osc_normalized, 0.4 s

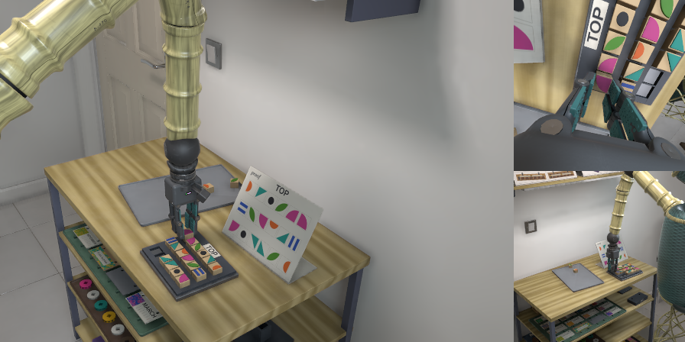R 561 -384 54, 0 0 -100, -83 56 0, 25. Base. Camera -412 -933 825, 83 30 -47, 36 -93 4

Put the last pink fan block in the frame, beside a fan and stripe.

[0.000, 0.000, -0.069, 0.000, 0.000, 0.000, 0.73, 0.000, 0.000, 0.000]
